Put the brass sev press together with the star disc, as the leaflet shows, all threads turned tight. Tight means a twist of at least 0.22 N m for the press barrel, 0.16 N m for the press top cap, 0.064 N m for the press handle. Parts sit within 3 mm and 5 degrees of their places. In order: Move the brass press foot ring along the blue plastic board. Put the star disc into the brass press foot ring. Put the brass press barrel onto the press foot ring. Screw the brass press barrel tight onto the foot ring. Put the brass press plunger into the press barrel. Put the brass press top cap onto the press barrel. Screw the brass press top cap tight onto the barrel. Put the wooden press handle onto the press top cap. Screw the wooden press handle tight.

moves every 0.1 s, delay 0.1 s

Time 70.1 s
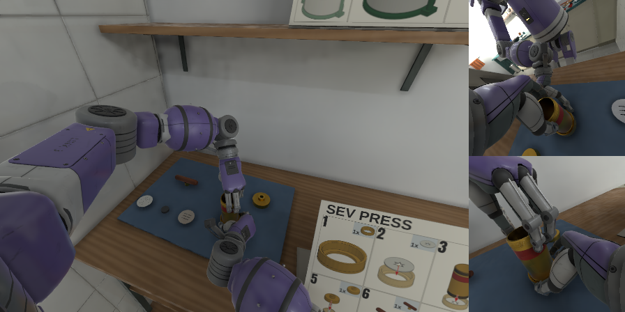C536 R498635346462565566587501549039t515510624i515582625m506545563r490544556e547593251 L496615348501600500491500600047t516484624i524423625m506421625r490457556e448543329

L501500500501556501500e533494503
L501500500500550501500
L501500500500540501500
L500500500501524501500
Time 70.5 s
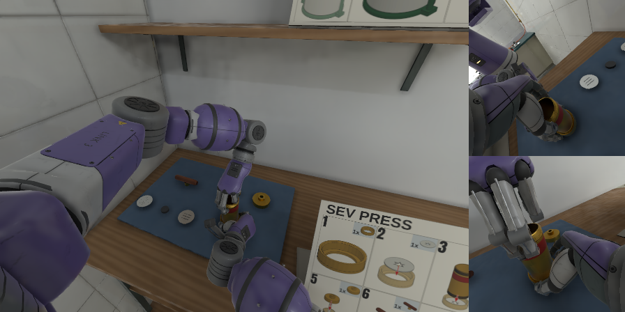C536 R498635346462565566587501549039t515509624i515582625m506545563r490544556e547593251 L496615349501600499561500579047t515484624i524423625m506421625r490457556e458541330

hold
hold
L501500499500499501500t500474494i498512498m500514496
L501500499500497501500t500490499i499505500m500506499
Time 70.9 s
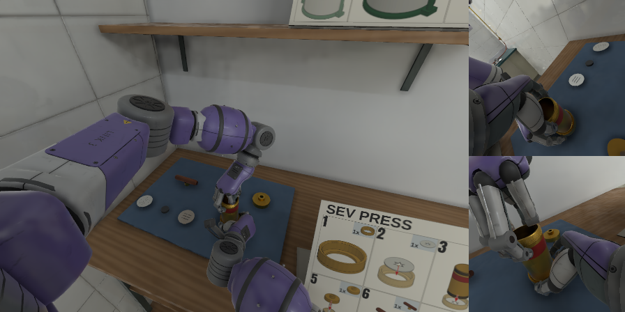C536 R498635346462565566587501549039t515509624i515582625m506545563r490544556e547593251 L496615349501600500571500570047t515484624i524423625m506421625r490457556e458541330

L501500499501493500500t500501500i500499500m500499500
L500500499501487500500t500501500i500499500m500499500
L500501500500471500500t500501500i500498500m500498500e493502500
L500500500500455500500t500501500i500498500m500498500
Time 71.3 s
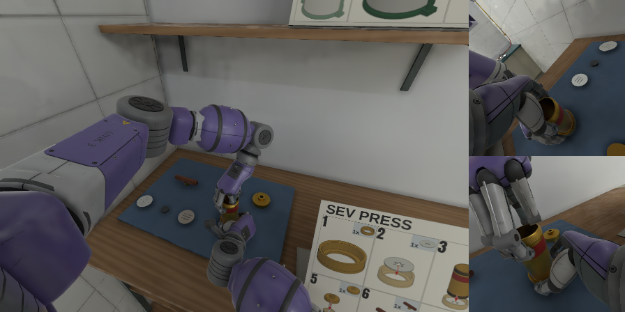C536 R498635346462565566587501549039t515509624i515582625m506545563r490544556e547593251 L496615348501600500564499577051t516487624i525421625m506420625r490457556e457541330

L499500501500447500500t500505500i500495500m500495500r500500501
L499500500500444500500t500508500i499490500m500492500r500502505e465503496
L499500500500445500500t500506500i499494500m500495500r500501505
L499500500499445500500t500503500i499498500r500501505
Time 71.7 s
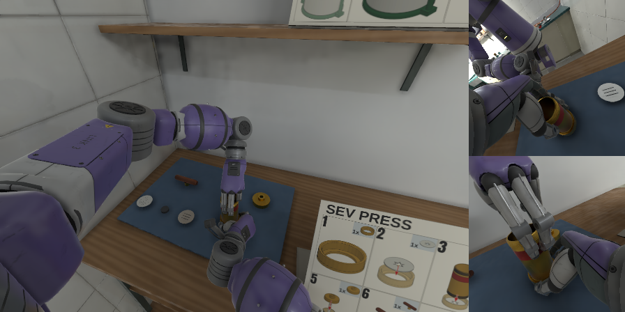C536 R498635346462565566587501549039t515509624i515582625m506545563r490544556e547593251 L496615348500600501488499599065t515493625i524413626m506413625r490458559e443543329

L499500500499445500500r500501505e452496487
L499500500500445499500r500501505
L499500500500444499500t500499500
L499500499500446499500e457491479
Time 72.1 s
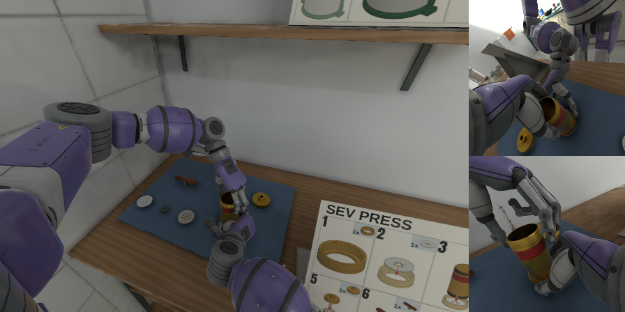C536 R498635346462565566587501549039t515509624i515582625m506545563r490544556e547593251 L496615348499600500420499560067t515494624i524412626m506412625r490459565e423541322

L500500499500452499500
L500500499500460500500
L500500500500463500500
L500499500501466499500
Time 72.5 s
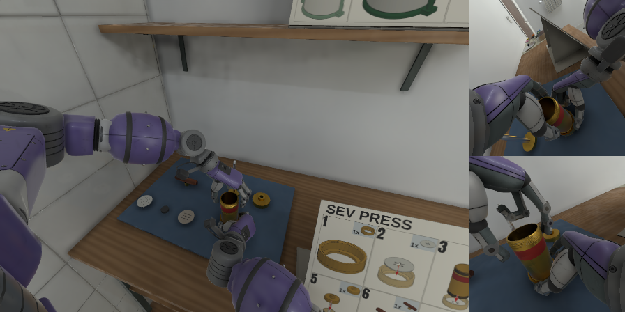C536 R498635346462565566587501549039t515509624i515582625m506545563r490544556e547593251 L496615349499600500400499498066t515494624i524413626m506412625r490459566e413537316

L500499499500468499500
L500500498499470499500
L500500499500468500500
L501500500500465500500
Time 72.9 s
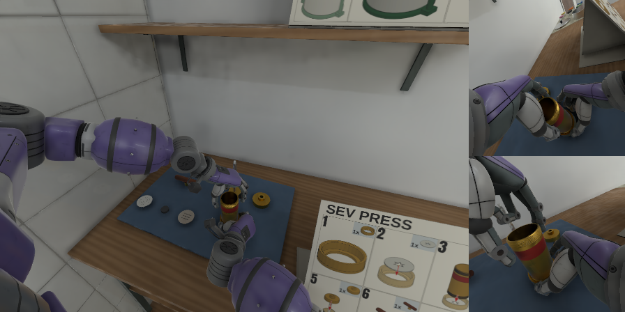C536 R498635346462565566587501549039t515509624i515582625m506545563r490544556e547593251 L496615348500600500409500459066t515494624i524413626m506412625r490459566e410537314

L501500502500464500500
L501500501500459500500
L500500501501452500500e521509514
L501500501501448499500
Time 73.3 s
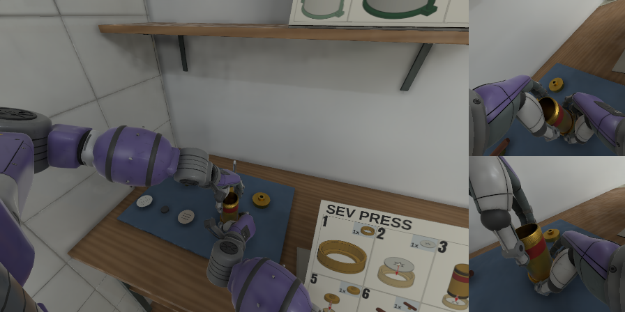C536 R498635346462565566587501549039t515509624i515582625m506545563r490544556e547593251 L496615348500600499449499414066t515494624i524413626m506412625r490459566e414541317

L501500501501445499500e541510522
Rt501525497i502475496 L500501500500445500500
L500500500500444501500
L500501500499444501500e547513514
